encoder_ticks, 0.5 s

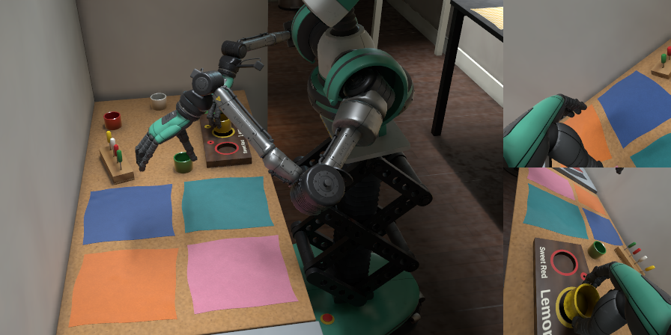R joints 0 68 -1 138 72 -62 -6, 371 -191 870, 0 1 -100, 64 77 1, 49, tips 15 15 124, 24 79 125, 6 79 126, -10 43 56, -22 41 51. L joints 58 49 -25 113 50 -98 34, 540 254 1027, 0 0 -100, -100 0 0, 96, tips 15 12 123, 21 -106 124, 4 -106 125, -12 -107 122, -28 -104 102. Torso joints 221. Base. Camera 500 1403 1763, -11 -82 -56, -99 15 -1
2044,2824,2035,3616,2868,1345,1975,49,15,15,124,24,79,125,6,79,126,-10,43,56,-22,41,51,2711,2600,1764,3330,2615,928,2430,96,15,12,123,21,-106,124,4,-106,125,-12,-107,122,-28,-104,102,221,0,0,2048

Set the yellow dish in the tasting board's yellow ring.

2029,2820,2030,3614,2854,1357,1970,34,16,29,122,23,72,125,6,71,123,-10,43,56,-21,41,52,2711,2600,1764,3330,2615,928,2430,96,15,12,123,21,-106,124,4,-106,125,-12,-107,122,-28,-104,102,221,0,0,2048
